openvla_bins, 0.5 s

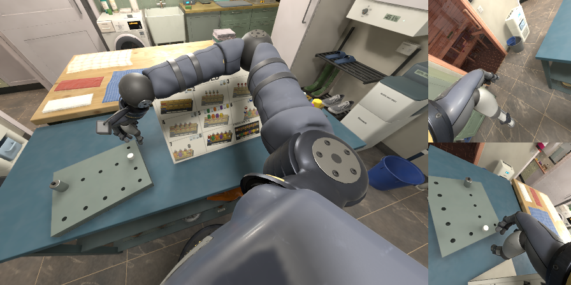R -272 -10 484, 0 62 79, -95 -25 20, 33, tips 15 23 125, 23 70 125, 7 71 125, -10 40 66, -21 39 59. L -568 411 46, 0 61 79, 96 22 -16, 96, tips 15 12 123, 21 -106 124, 4 -106 125, -13 -107 122, -28 -104 102. Base. Head -45 52. Camera 526, 0 -61 -79

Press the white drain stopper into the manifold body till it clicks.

83 147 156 128 133 134 87 128 128 128 128 128 128 128 128 128 128 128 128 128 128 128 128 128 128 128 128 128 255 128 128 128 128 128 128 128 128 128 128 128 128 128 128 128 128 128 128 128 128
